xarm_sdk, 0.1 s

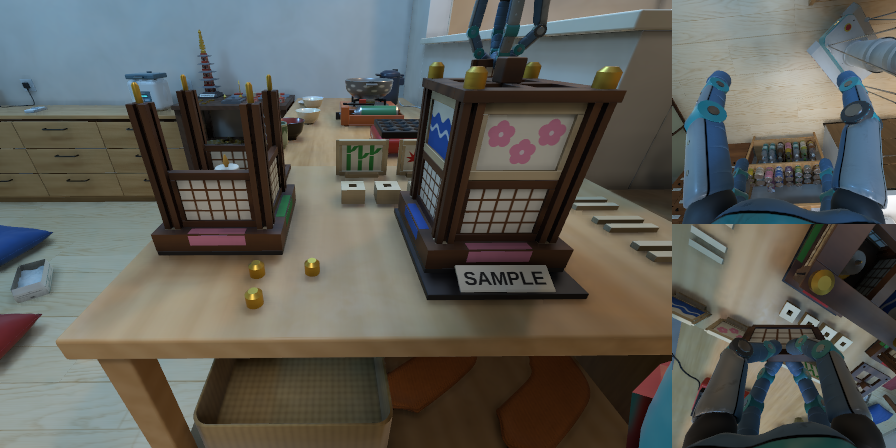R 364 -547 218, 0 0 -100, 81 58 0, 11, tips 0 -13 121, 12 0 122, 0 12 122, -11 0 122. L 338 393 332, 0 1 -100, 0 -100 -1, 126, tips 0 73 123, 73 0 123, 0 -73 123, -73 0 123. Base. Head -41 30. Camera 146 -59 229, 66 -57 -50, -65 -76 0
right.set_servo_cartesian([363.6, -547.1, 217.7, -179.9, 0.2, 125.5])
right.set_gripper_position(75)
right.move_thumb(0.0, -12.8, 121.5)
right.move_index(12.4, 0.0, 122.2)
right.move_middle(0.0, 11.8, 121.8)
right.move_ring(-11.4, 0.0, 122.3)
left.set_servo_cartesian([337.7, 393.3, 332.3, -179.7, 0.1, -0.1])
left.set_gripper_position(850)
left.move_thumb(0.0, 72.7, 123.1)
left.move_index(72.8, 0.0, 123.1)
left.move_middle(0.0, -72.8, 123.1)
left.move_ring(-72.8, 0.0, 123.1)
base.move(0.0, 0.0, 0.0)
head.move(-40.7, 29.9)

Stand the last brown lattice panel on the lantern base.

right.set_servo_cartesian([400.4, -508.3, 229.4, -180.2, 0.1, 131.9])
right.set_gripper_position(1)
right.move_thumb(0.0, 2.9, 111.5)
right.move_index(-13.5, 0.0, 104.3)
right.move_middle(0.0, -12.7, 104.1)
right.move_ring(14.2, 0.0, 103.6)
left.set_servo_cartesian([337.7, 393.3, 332.2, -179.7, 0.1, -0.1])
base.move(-0.3, 0.0, 0.0)
